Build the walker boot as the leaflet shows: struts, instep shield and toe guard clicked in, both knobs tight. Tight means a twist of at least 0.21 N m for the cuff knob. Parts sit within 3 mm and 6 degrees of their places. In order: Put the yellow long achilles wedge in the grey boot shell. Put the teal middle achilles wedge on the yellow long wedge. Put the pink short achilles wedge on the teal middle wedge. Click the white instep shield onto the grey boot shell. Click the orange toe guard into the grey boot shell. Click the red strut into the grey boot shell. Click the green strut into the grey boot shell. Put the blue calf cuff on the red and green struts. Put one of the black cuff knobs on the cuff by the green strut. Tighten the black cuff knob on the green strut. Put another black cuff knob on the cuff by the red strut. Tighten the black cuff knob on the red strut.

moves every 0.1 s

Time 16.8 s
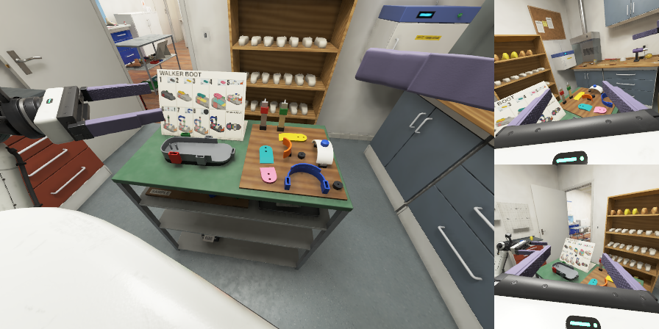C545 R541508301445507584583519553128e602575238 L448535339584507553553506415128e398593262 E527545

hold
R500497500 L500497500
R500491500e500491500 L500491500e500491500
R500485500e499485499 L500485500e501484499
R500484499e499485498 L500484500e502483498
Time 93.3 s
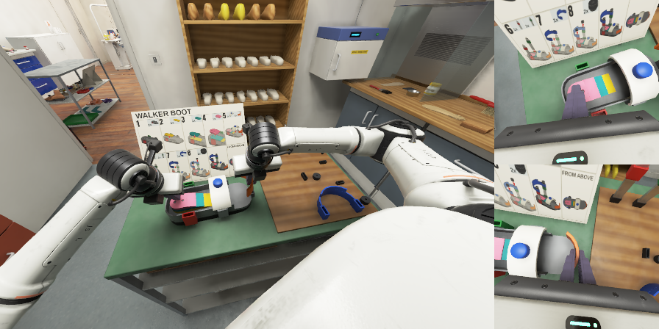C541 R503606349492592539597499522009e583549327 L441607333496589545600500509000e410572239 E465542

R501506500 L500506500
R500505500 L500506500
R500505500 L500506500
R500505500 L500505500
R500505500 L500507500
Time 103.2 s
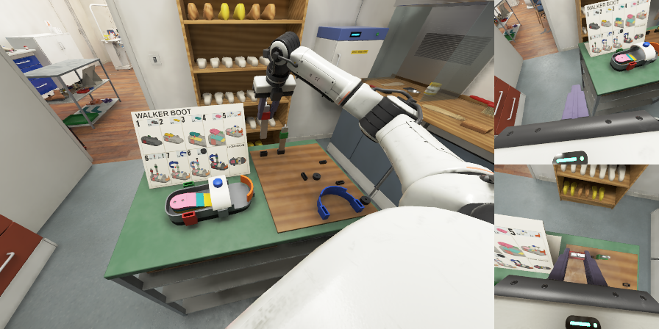C541 R516568405490590542598501521035e576536332 L380564256493565576600500509000e402519132 E465542

R474455464500499501500
R469464458499499502500
R464474453498498503500
R462482449497498504500e489487502
R461491447496498504500e491481501
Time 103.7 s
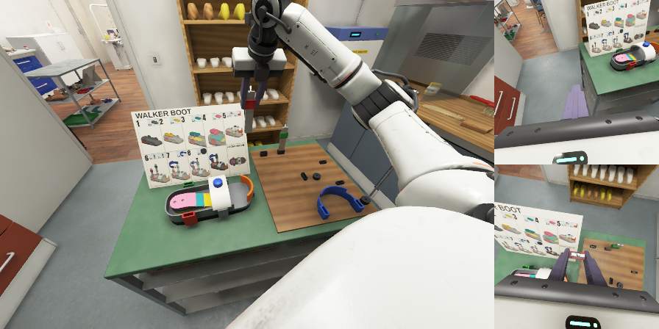C541 R499550381485590541597506524035e569529333 L380563256493565576600500509000e402519132 E465542

R461497446496498504500e489482501
R460502446496498504500e486483501
R460507446496498503500e480489502
R461513447496498502500e475495503
R463520449497498501500e473494502
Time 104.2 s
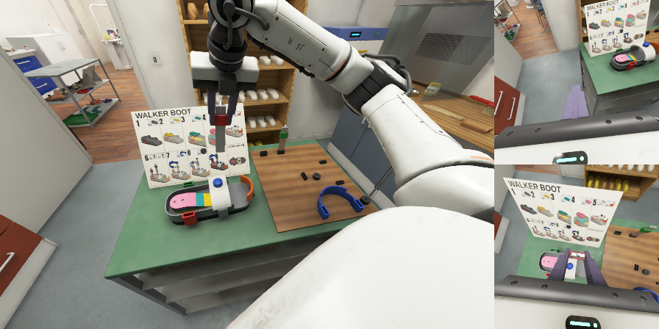C541 R478552353479591535596512526035e560522334 L380563256493565576600500509000e402519132 E465542

R465526451498499499500e468495501
R467531453500499498500e464502501
R468535456501499497500e458506499
R471537459502500496500e455501495
R476535465504501495500e457496492
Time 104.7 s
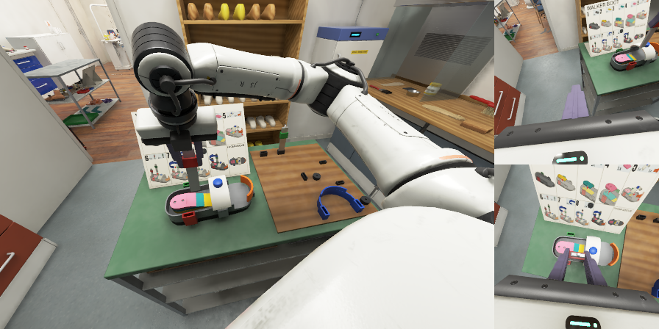C541 R460569328483592536596507527035e539522333 L380564256493565576600500509000e402519132 E465542

R480530472504501496500e462499491
R486523480503500497500
R492516488502500498500
R497507494501500499500
R499501498
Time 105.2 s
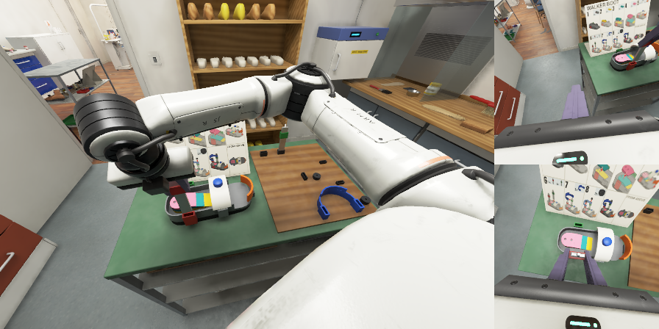C541 R454580318489590541596500526035e525522330 L380563256493565576600500509000e402519132 E465542

hold
hold
R500501501
R500503501
R500505500
R499505500
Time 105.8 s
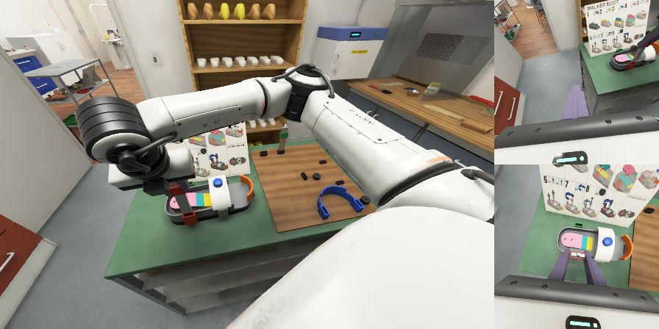C541 R454581318489590541596500526035e525523330 L380563256493565576600500509000e402519132 E465542

R499505500
R500506500
R500506500
R500505500
R500504500
